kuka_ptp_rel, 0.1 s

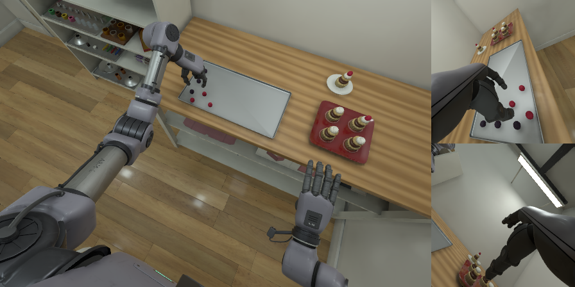R joints -29 20 141 162 12 -162, 415 -172 1002, 90 -3 -44, 42 30 86, 96, tips 15 -12 123, 26 105 124, 5 106 125, -16 106 122, -40 102 103. L joints 44 19 69 50 -99 -62, 618 334 920, 0 0 -100, -42 91 0, 29, tips 15 -16 125, 23 -77 126, 5 -44 74, -11 -40 66, -27 -37 59. Torso joints 437. Base. Camera 209 27 1524, 32 17 -93, 46 -89 0

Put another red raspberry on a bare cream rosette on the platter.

R: PTP_REL {A1 0.06, A2 0.11, A3 0.02, A4 -0.15, A5 0.08, A6 0.23}
L: PTP_REL {A1 0.04, A2 -0.05, A3 -0.05, A4 -0.04, A5 0.03, A6 -0.01}
L: GRIP(29.1)
SET_base({forward -4.8, left 0.5, turn_left 0.56})
